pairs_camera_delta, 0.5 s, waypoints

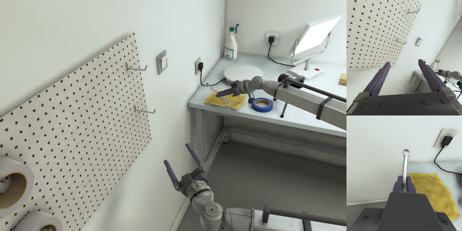R 244 -112 1450, -66 17 73, 58 -51 64, 13. L 15 132 902, -37 -58 73, 78 -62 -9, 80. Camera 1765, -7 -81 -58

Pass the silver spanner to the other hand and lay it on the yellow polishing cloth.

R: position x=+53 y=-25 z=+96 rotation rx=-6.7 ry=+18.5 rz=+2.5 grip=-13 | L: position x=-22 y=+57 z=-77 rotation rx=-0.8 ry=-7.6 rz=-5.6
